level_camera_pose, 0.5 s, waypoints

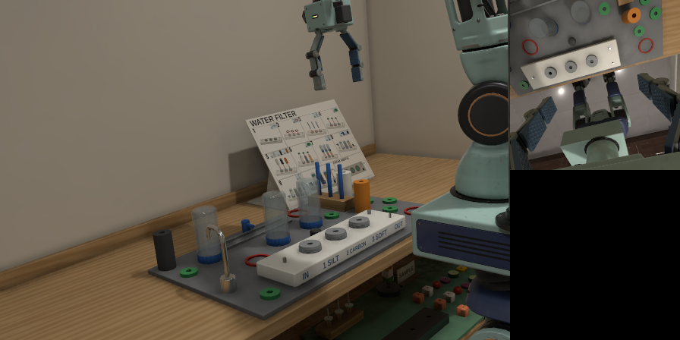R 181 115 1288, 7 100 -7, 73 -1 69, 125. Base. Camera 1353, -2 22 97, 99 11 0
R545529572507600493573499569125 B500500500

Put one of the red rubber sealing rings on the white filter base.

R522551561503600497573500569051
